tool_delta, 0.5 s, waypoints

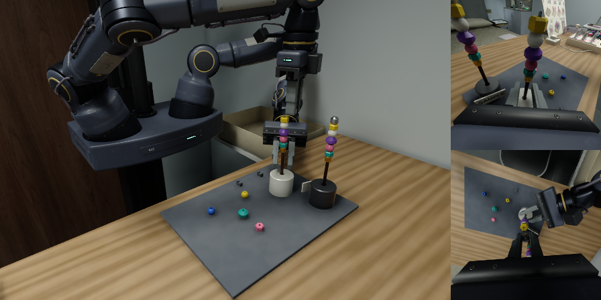R 144 180 574, 0 100 0, 53 0 85, 15. L 133 320 579, -19 42 -89, -98 0 21, 24. Base. Camera 1189, -1 44 90, 100 2 0

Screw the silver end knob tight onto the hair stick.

R500500500500500500497 L500499500500500500476 B500500500
